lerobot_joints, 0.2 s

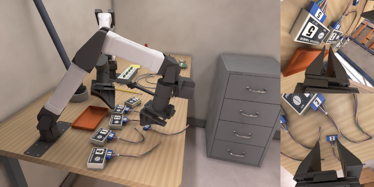R joints 16 37 75 76 84 32, 392 -162 46, -17 6 -98, 29 96 1, 45. L joints 73 9 127 -3 92 -75, 237 -108 53, 24 -68 -69, 44 -55 70, 12. Camera 526 -765 478, -22 86 -45, 97 25 1
{"right_j1.pos": 15.9, "right_j2.pos": 37.1, "right_j3.pos": 75.0, "right_j4.pos": 76.3, "right_j5.pos": 84.0, "right_j6.pos": 32.4, "right_grip.pos": 60, "left_j1.pos": 72.6, "left_j2.pos": 9.0, "left_j3.pos": 127.4, "left_j4.pos": -2.9, "left_j5.pos": 91.6, "left_j6.pos": -75.1, "left_grip.pos": 16}

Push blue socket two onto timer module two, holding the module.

{"right_j1.pos": 16.7, "right_j2.pos": 40.6, "right_j3.pos": 70.3, "right_j4.pos": 77.2, "right_j5.pos": 83.3, "right_j6.pos": 35.8, "right_grip.pos": 60, "left_j1.pos": 70.5, "left_j2.pos": 1.7, "left_j3.pos": 135.2, "left_j4.pos": -1.8, "left_j5.pos": 93.7, "left_j6.pos": -76.6, "left_grip.pos": 16}
